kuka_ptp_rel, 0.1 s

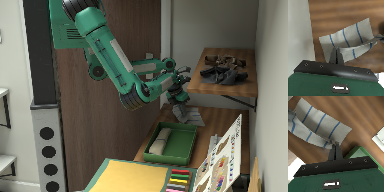R joints 28 15 -64 87 15 -71 28, 541 -8 870, 37 10 -92, 54 -84 12, 2. L joints 5 -5 -1 90 7 -73 -39, 581 160 874, 38 -21 -90, -61 -79 -8, 2. Torso joints 882. Base. Camera 113 -1744 1629, 12 93 -35, 99 -13 -1

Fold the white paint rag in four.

R: PTP_REL {A1 0.37, A2 -0.30, A3 -0.11, A4 -1.06, A5 -0.19, A6 0.62, A7 -0.54}
R: GRIP(0.0)
L: PTP_REL {A1 0.52, A2 0.03, A3 0.10, A4 -0.99, A5 0.27, A6 0.72, A7 -0.07}
L: GRIP(0.0)
